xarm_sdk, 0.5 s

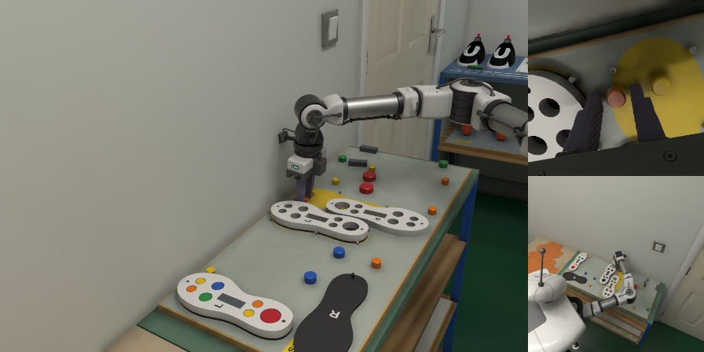R 776 213 38, 9 4 -100, 42 -91 0, 29. Base. Camera -97 833 623, 78 -45 -44, -53 -85 -5
arm.set_servo_cartesian([776.1, 212.9, 37.6, -179.9, -5.5, 24.8])
arm.set_gripper_position(221)
base.move(0.0, 0.0, 0.0)

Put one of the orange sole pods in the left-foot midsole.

arm.set_servo_cartesian([776.0, 212.7, 39.4, -179.9, -5.9, 24.8])
arm.set_gripper_position(74)
base.move(-0.1, -0.2, 0.0)
